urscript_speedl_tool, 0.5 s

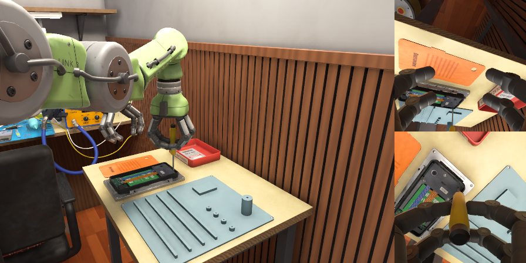R -70 296 702, 0 100 0, 97 0 -24, 11, tips 19 -14 130, 18 13 131, -18 6 130, -18 -6 130. L -224 323 863, 34 90 -26, 60 0 80, 60, tips 18 38 138, 18 -38 139, -18 -39 139, -18 38 139. Base. Camera 1218, 0 34 94, 100 0 0

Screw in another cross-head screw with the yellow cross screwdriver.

speedl(in_tool([0.008, -0.035, 0.001, 0.00, 0.00, 1.74]), a=5) # right
rq_move(255) # right
set_thumb([0.001, 0.001, -0.002]) # right
set_index([-0.002, 0.002, 0.002]) # right
set_middle([0.000, 0.000, 0.000]) # right
set_ring([0.000, 0.000, 0.000]) # right
speedl(in_tool([0.000, 0.000, 0.000, 0.00, 0.00, 0.00]), a=5) # left
rq_move(133) # left
set_thumb([0.000, 0.000, 0.000]) # left
set_index([0.000, 0.000, 0.000]) # left
set_middle([0.000, 0.000, 0.000]) # left
set_ring([0.000, 0.000, 0.000]) # left
set_base([0.000, 0.000, 0.000])
